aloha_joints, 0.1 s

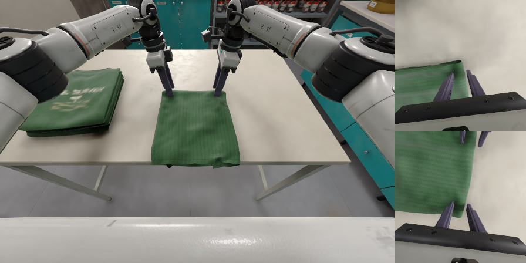R joints 89 7 -86 39 -87 88 -60, 626 -82 840, 0 14 -99, 100 3 0, 39. L joints 89 12 -86 43 -86 88 -57, 625 110 840, 0 -14 -99, 100 3 0, 41. Torso joints 266. Base. Head 0 55. Camera 142 0 1224, 57 0 -82, 0 -100 0
[1.558, 0.202, -1.508, 0.748, -1.505, 1.530, -1.000, 0.32, 1.556, 0.119, -1.497, 0.675, -1.520, 1.530, -1.044, 0.31, 0.266, 0.000, 0.000, 0.000, -0.001, 0.958]

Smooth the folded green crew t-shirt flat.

[1.547, 0.203, -1.511, 0.750, -1.509, 1.517, -0.999, 0.32, 1.544, 0.121, -1.500, 0.678, -1.524, 1.517, -1.044, 0.31, 0.266, 0.000, 0.000, 0.000, -0.001, 0.957]
